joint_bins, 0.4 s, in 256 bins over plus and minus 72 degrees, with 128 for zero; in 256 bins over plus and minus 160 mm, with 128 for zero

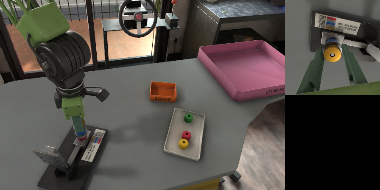R joints 4 50 90 0 41 134, 948 -65 93, 0 0 -100, 66 -75 0, 37. Torso joints 723. Base. Camera 1290 -365 613, -31 67 -67, 88 47 5

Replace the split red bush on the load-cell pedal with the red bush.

128 128 128 128 128 182 91 128 128 128 128
